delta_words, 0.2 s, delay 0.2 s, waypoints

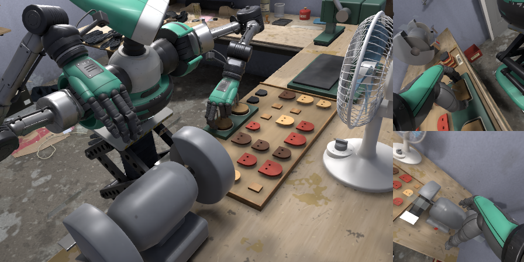R -196 347 557, -1 100 0, 79 1 -62, 96, tips 15 -12 123, 21 106 124, 4 106 125, -13 107 122, -28 104 102. L 11 592 907, -1 100 -1, 61 2 79, 54, tips 15 -11 124, 24 -79 125, 7 -80 126, -10 -43 56, -22 -42 51. Base. Camera 637, -6 57 82, 99 11 0

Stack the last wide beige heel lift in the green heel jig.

R right 0 tipaway 0 L right 2 up 6 near 3 tipaway 0 open 8t500506500i500493500m500493500r500501502l500501501 B501500500
